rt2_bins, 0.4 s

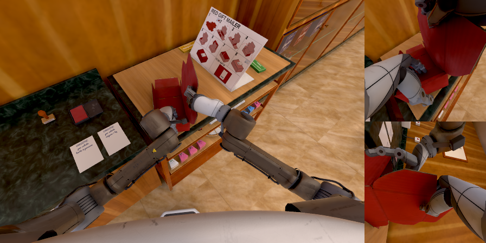R 587 -93 208, 93 20 -29, -6 90 43, 0, tips 17 43 134, 25 53 134, 4 60 136, -11 66 131. L 535 -18 77, 3 -28 -96, -100 -6 -1, 74, tips 12 -10 133, 25 -95 135, 6 -105 135, -12 -103 131. Base. Head -6 56. Camera 121 -9 713, 55 -5 -83, -10 -100 0

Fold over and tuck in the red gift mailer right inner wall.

0 128 128 128 128 128 128 254 128 128 128 128 128 128 128 128 128 128 128 128 132 122 125 130 129 128 91 128 125 128 128 128 128 128 128 128 128 128 128 128 128 128 128 128
